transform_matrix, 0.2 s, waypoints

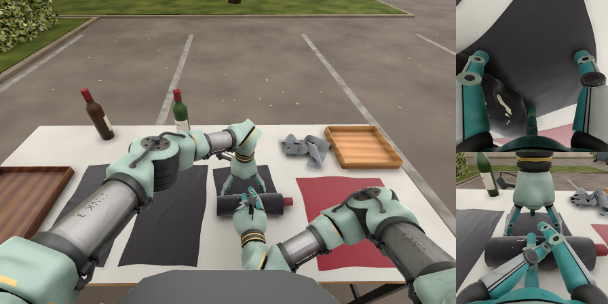R 481 -53 910, 97 6 -22, -6 -87 -49, 30, tips 0 34 130, 13 13 155, -15 8 155. L 570 -51 836, 0 0 -100, 100 7 0, 142, tips 0 82 147, 71 -42 146, -71 -41 146. Base. Head 0 45. Camera 106 -1 1472, 71 0 -71, 0 -100 0
right matrix: 0.219 -0.058 0.974 0.481 -0.488 -0.871 0.058 -0.053 0.845 -0.488 -0.220 0.910; gripper: 0.030; thumb: 0.000 0.034 0.130; index: 0.013 0.013 0.155; middle: -0.015 0.008 0.155
left matrix: -0.075 0.997 -0.002 0.570 0.997 0.075 0.004 -0.051 0.004 -0.002 -1.000 0.836; gripper: 0.142; thumb: 0.000 0.082 0.147; index: 0.071 -0.042 0.146; middle: -0.071 -0.041 0.146
base: 0.000 0.000 0.000
head: 0.002 0.784

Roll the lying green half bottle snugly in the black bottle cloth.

right matrix: 0.223 -0.061 0.973 0.488 -0.485 -0.873 0.057 -0.052 0.845 -0.485 -0.224 0.905; gripper: 0.042; middle: -0.031 0.016 0.157
left matrix: -0.074 0.997 -0.001 0.575 0.997 0.074 0.004 -0.051 0.004 -0.001 -1.000 0.835; index: 0.071 -0.041 0.146
head: 0.003 0.784
